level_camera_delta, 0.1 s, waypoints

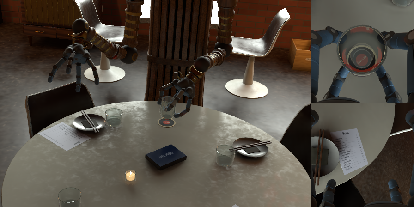R -339 874 1811, -3 67 -74, -100 3 6, 195, tips 0 -110 179, 109 0 179, 0 109 179, -109 0 179. L 118 1039 1880, -58 68 -45, -81 -52 26, 85, tips 0 52 178, 52 -1 178, 0 -52 179, -51 0 179. Camera 1852, 2 48 88, 100 -5 0

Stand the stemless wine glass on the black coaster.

R500500500500499500500i500500500 L499517499500500500486t500488497i482503495m498519495r517499496
